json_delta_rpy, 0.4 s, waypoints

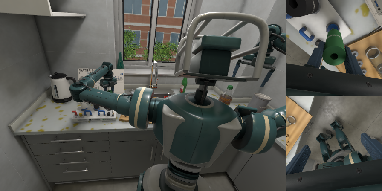R 281 -249 460, 0 0 -100, -48 -88 0, 110. L 376 536 177, 0 -1 -100, 83 -55 0, 41. Base. Camera -428 116 686, 85 17 -50, 24 -97 7

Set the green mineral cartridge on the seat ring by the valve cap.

{"right": {"position": {"x": 0.1, "y": -0.2, "z": -0.1}}, "left": {"position": {"x": -1.6, "y": 12.0, "z": -9.5}, "rotation": {"roll": 0.7, "pitch": 0.0, "yaw": 0.0}, "grip": 0.28}}
